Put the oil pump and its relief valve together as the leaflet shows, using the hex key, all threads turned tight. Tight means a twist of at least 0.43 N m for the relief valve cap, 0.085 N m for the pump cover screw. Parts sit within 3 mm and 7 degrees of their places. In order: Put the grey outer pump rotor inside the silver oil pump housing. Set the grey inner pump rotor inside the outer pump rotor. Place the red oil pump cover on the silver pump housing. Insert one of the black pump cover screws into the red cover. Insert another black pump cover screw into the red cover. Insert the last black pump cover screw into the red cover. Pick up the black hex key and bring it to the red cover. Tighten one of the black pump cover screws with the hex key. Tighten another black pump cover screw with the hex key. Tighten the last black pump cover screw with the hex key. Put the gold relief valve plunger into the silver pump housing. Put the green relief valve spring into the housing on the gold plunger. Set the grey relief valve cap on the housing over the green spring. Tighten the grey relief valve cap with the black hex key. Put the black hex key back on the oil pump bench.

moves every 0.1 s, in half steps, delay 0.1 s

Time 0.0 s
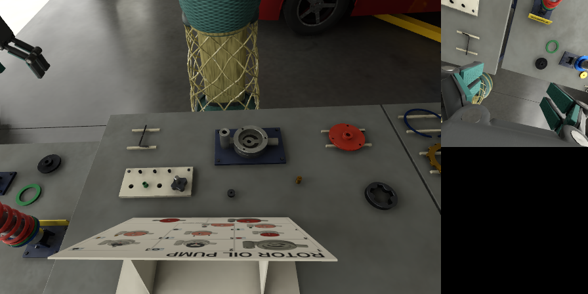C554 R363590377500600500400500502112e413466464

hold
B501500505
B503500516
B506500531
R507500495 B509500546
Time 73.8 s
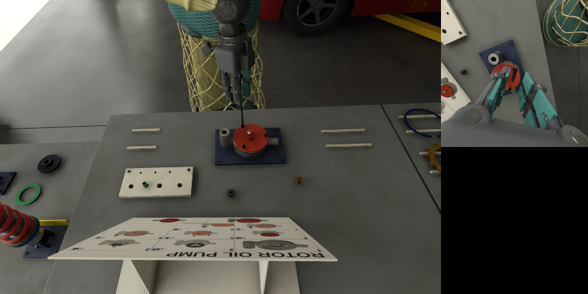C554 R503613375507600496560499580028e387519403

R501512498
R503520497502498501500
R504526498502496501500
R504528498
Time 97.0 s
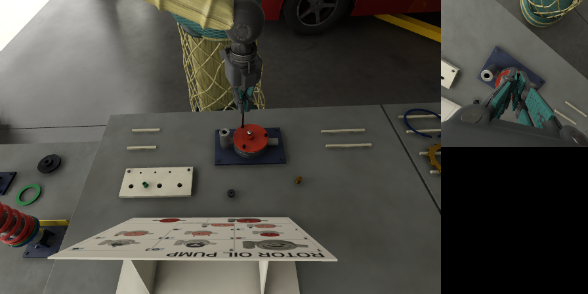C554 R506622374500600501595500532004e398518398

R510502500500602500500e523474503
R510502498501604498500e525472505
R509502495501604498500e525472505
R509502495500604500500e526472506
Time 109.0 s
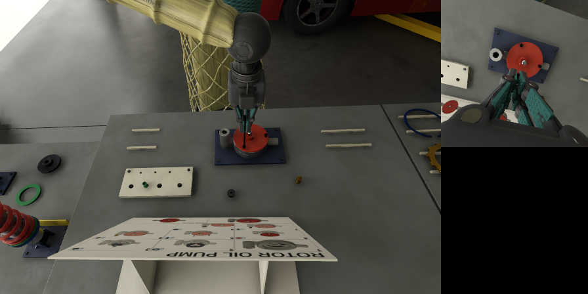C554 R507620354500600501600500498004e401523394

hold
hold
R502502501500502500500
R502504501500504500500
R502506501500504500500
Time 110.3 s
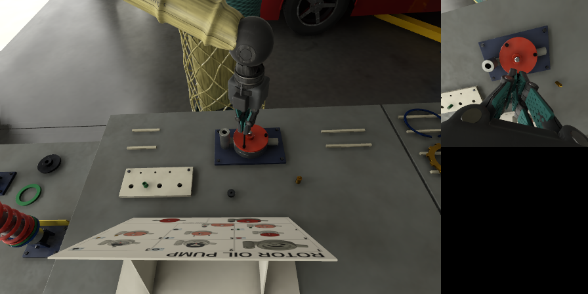C554 R508621354500600501582500443004e404519394

R508502493500606500500e523474503
R506502492500604500500e523472506
R502502491498606499500e522472508
R500502490498608499500e522470508
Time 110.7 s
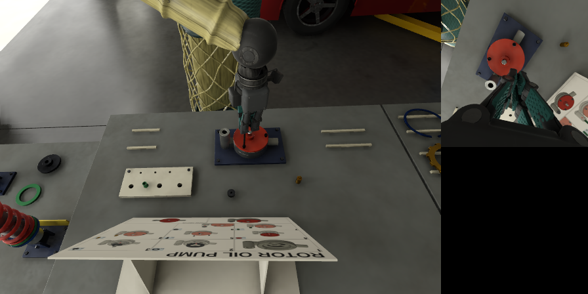C554 R509621352500600501525501403004e409514395

R499502492500606500500e524468509
R498502490500606500500
R496502492499606502500e528464513
R495502493499606502500e528466513
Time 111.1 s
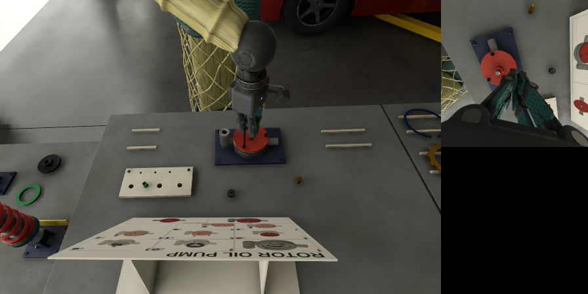C554 R509621350501600501438501422004e415506397

R494502495499604502500e531462515
R491502495500606500500e535458518
R490502500500606500500e538456520
R490502502499606502500e544454522
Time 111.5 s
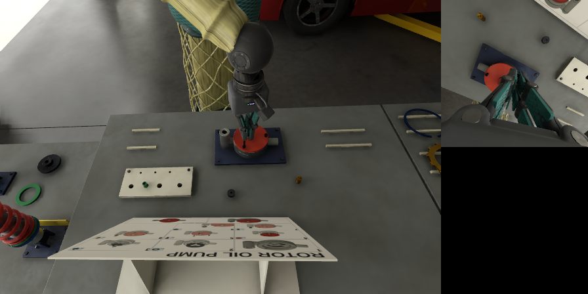C554 R507621349501600502400501492004e421498401

R492502504499604502500e548456523
R493502505500604503500e552456524
R494502508500606503500e558454527
R495502509499604502500e564454529
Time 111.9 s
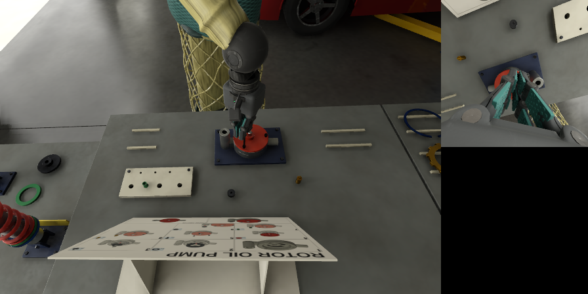C554 R505621350501600501426500567004e431488406

R497502507499582502500
R499502504500558500500
R500502503502532501500
hold
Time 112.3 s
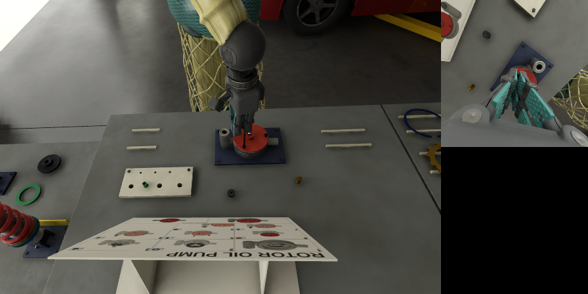C554 R504621351501600501473500596004e442481411

hold
R500498500500492500500
R500494500500482500500
R501492498500462500500e471512492
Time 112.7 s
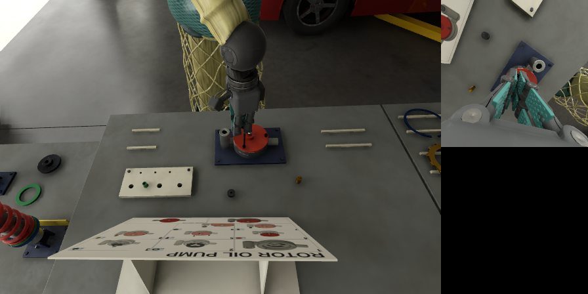C554 R504621351501600501471499596004e443480412

R504490495500440500500e457522483
R505494494500416500500e445536476
R506498492500398500500e439544471
R508500493500390500500e441550471
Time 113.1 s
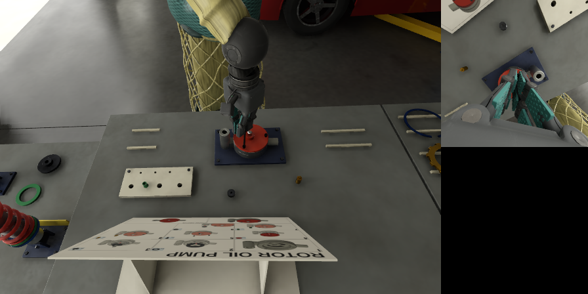C554 R505620350500600501427499568004e434485408

R509500495500390500500e447548473
R510502500500388500500e453550475
R512500502501388498500e459546477
R510500503501390498500e462544480
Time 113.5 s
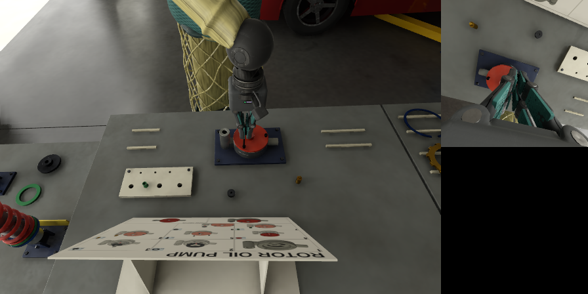C554 R507620349500600501401500489004e422496402

R511498506498390499500e465542482
R509500508498390499500e469540485
R508500509500390500500e473540486
R505500509500392500500e474536487
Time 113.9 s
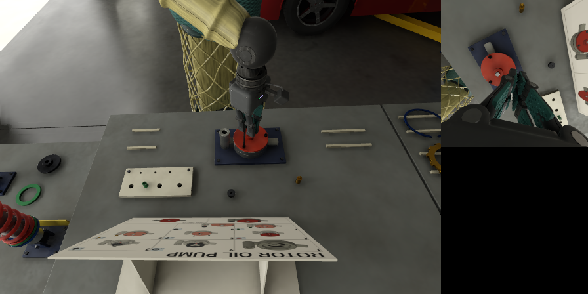C554 R509620350500600501443501418004e415505398

R502500510500394500500e475534490
R501500511500396500500e476532491
R500500510500394500500e476534491
R498498509501394498500e477530494
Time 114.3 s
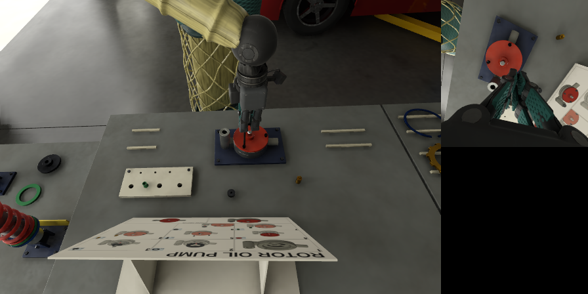C554 R509620352500600500521500402004e409513396

R495500509501396498500e478528495
R495500509500396500500e478528495
R494500508500398500500e478530495
R493500505500400500500e480526496
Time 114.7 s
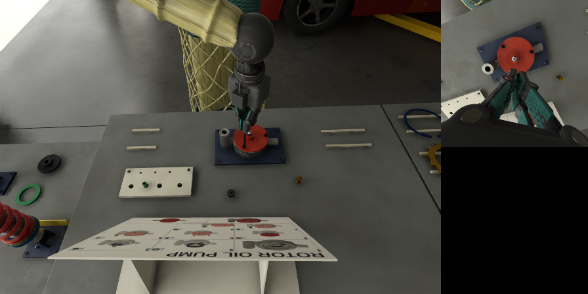C554 R508620354500600501585500448004e404519395

R492500504500400500500e481524498
R492500501500398500500e483522499
R493498499500400500500
R493500497500400500500e484524497
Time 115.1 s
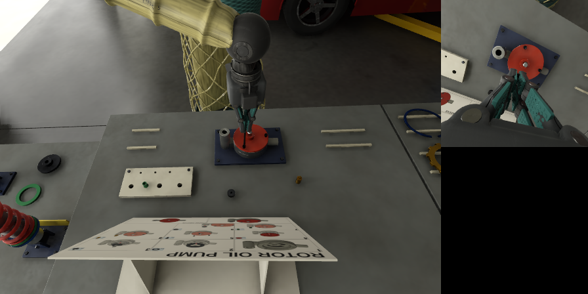C554 R506620354500600501597499523004e400525394

R493500497500408500500e484524497
R494502495500422500500e491516498
R500504497500454500500
R502504501500486500500
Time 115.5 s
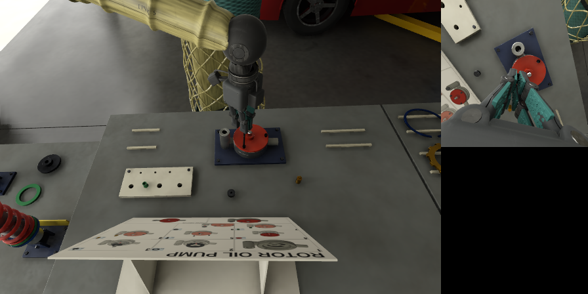C554 R505620353500600501565499576004e397529394

R502504501
R500504500500502500500
R502506501500512500500
R503504503500528500500
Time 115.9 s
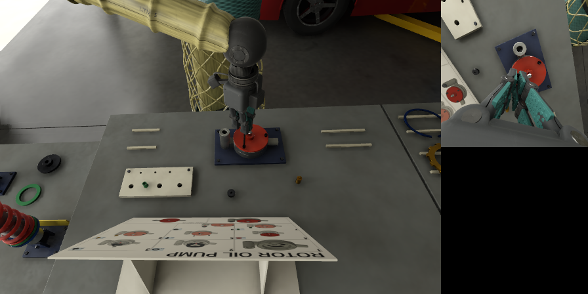C554 R505621353500600501564499577004e397529393

R503502505500558500500e504492501
R508502506500586500500
R509502505500598500500e514480501
R510502503502598501500e516482500
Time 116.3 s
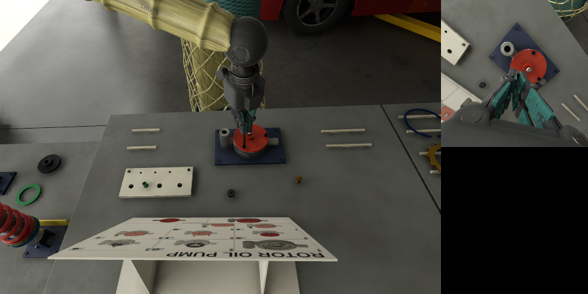C554 R506621354500600500593499536004e398527394

R510502500502598501500e516482500
R510502500500600500500e517480501
R508502499500602500500e519478502
R510502498500602500500
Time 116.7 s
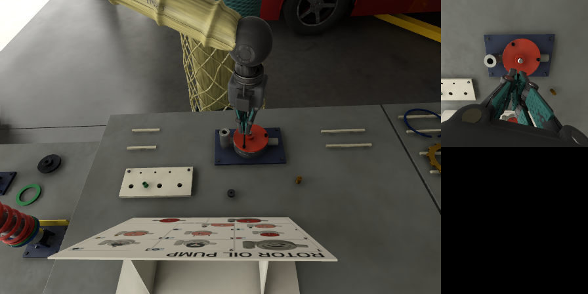C554 R508621354500600501592500461004e402522394

R509502495500604500500e522476502
R508502493500604500500e520476504
R506502492500604500500e520474504
R503502493500604500500e522472505
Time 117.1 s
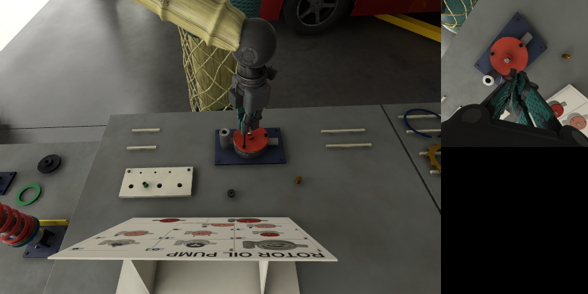C554 R509621353500600501536501407004e407517395

R502502491498604499500e522470508
R500502490500606500500e521470509
R498502490500610500500e525468510
R496502492499610502500e526464513
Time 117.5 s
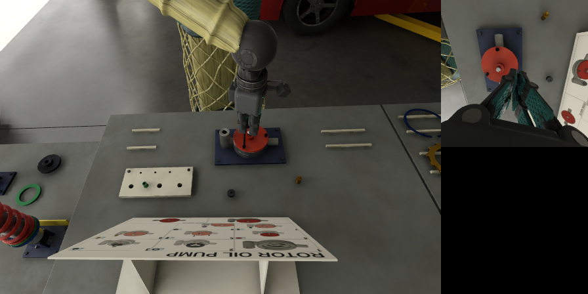C554 R509621351500600501467501406004e412510396

R495502493499610502500e528462513
R492502494499610502500e529460516
R490502497499608502500e532458518
R490502500499610502500e535456521
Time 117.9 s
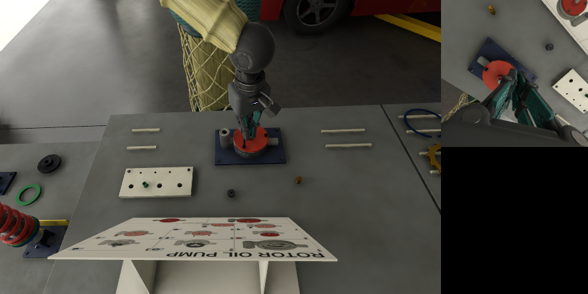C554 R508621349500600501404501472004e418502399

R490502502499610502500e541452523
R492502504499608502500e548452523
R493502505499610502500e554450526
R494502508500610503500e560450528
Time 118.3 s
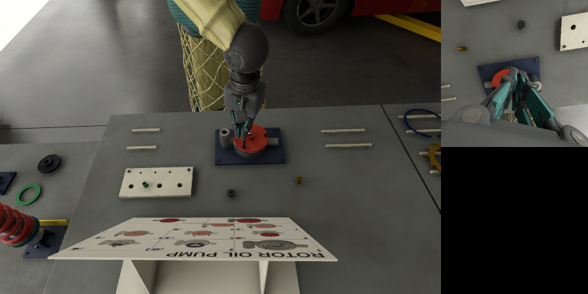C554 R505621349501600501415500553004e426492404

R495502509502602501500e560456528
R497502507499580502500e554466523
R499502504499552502500
R500502503502526501500
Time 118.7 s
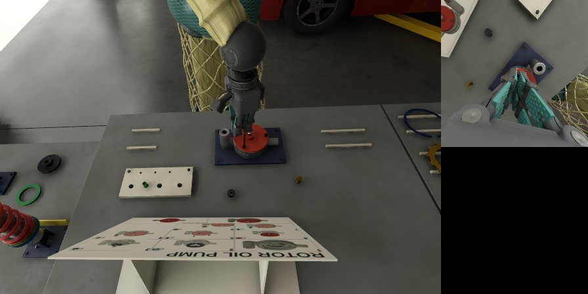C554 R504621351501600500468500595004e437483410

hold
hold
R500498500499492502500
R501494498499484502500
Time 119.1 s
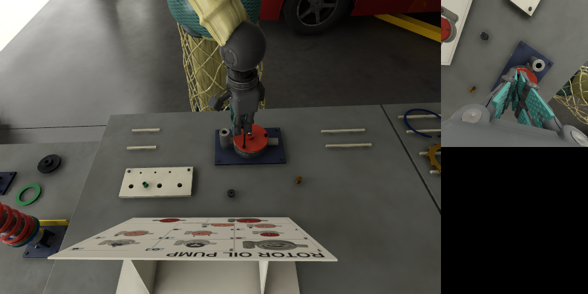C554 R504621351501600501475499597004e440482410

R503492497500464500500
R501490496500442500500e459522484
R502494494500418500500e445536476
R506498492500400500500
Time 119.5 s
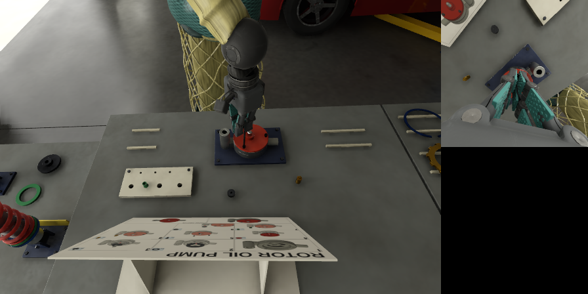C554 R505620350500600501443499582004e435484409

R508500493500390500500e446550471
R511500496500388500500e446554471
R511500499501388498500e453550475
R510500500501388498500e461546478
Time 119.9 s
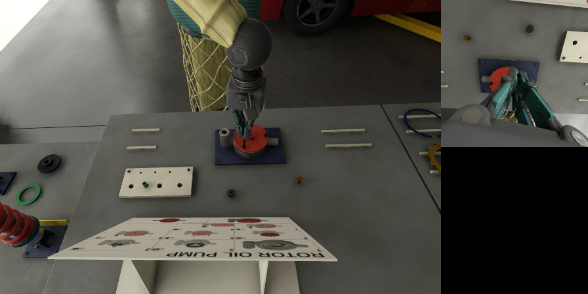C554 R506620349500600501401500513004e423494403

R510500503500388500500e464544481
R511500506500390500500e470542483
R509500508500392500500e473538486
R507500508500394500500e474536487
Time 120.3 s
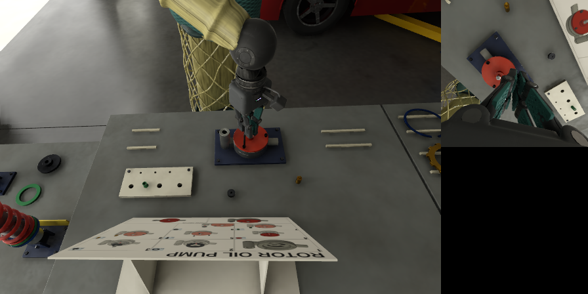C554 R509620350500600501425501433004e416504398

R505500509500394500500e476534488
R505500509501394498500e475532490
R501500511501394498500e476532491
R500500510500394500500e477530494
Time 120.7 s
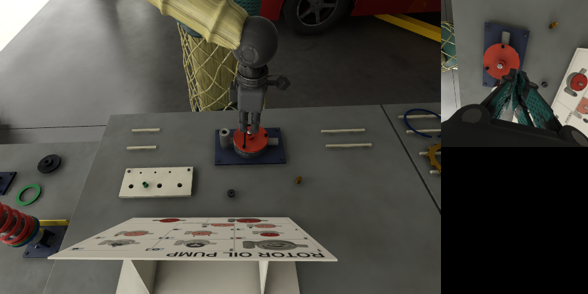C554 R509620351500600501498501400004e410512396

R497500510500396500500e477530494
R495498509500396500500e475528495
R497500507501396498500e477526497
R494500508501396498500e478526498
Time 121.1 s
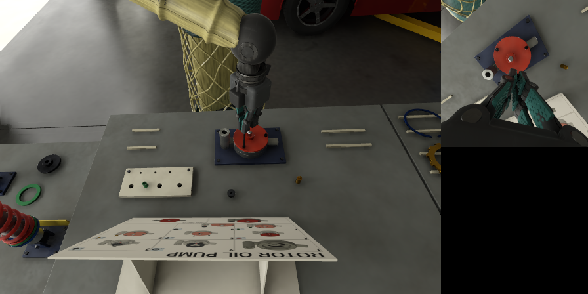C554 R509620353500600501563501422004e405518394

R493500505500398500500e478526498
R492500504500400500500e481524498
R492500501500398500500e483522499
R493498499500398500500
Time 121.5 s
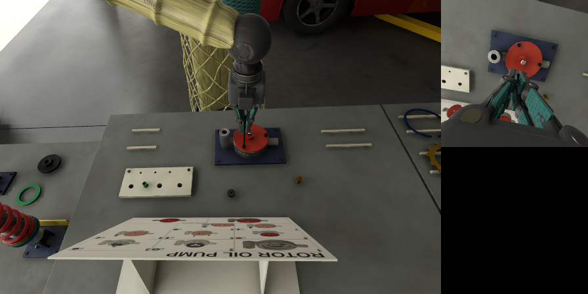C554 R507620354500600501599500490004e401524394

R491500498500400500500e483522499
R494500498500406500500e484524497
R495502496500416500500
R498502496500448500500
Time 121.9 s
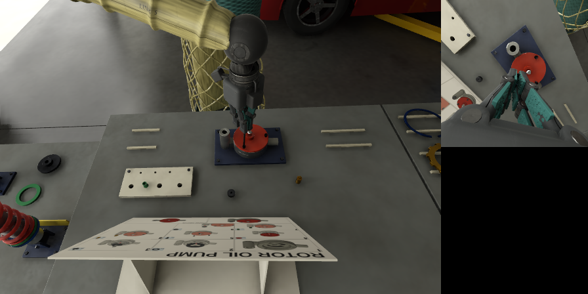C554 R505620354500600501579499561004e397529394

R501504498500482500500
R502506501
R499506502500502500500
R500504503500510500500
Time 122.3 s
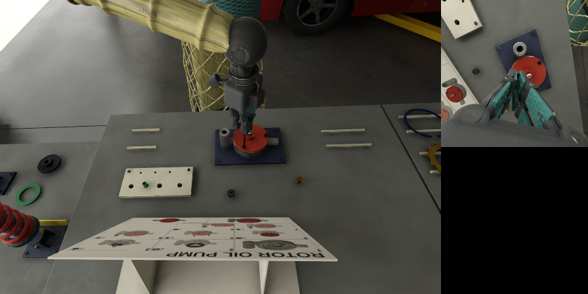C554 R505621353500600501563499578004e397530393

R503504503500524500500
R505502504500554500500e506496499
R506502505500582500500
R509502505502596501500e513484500
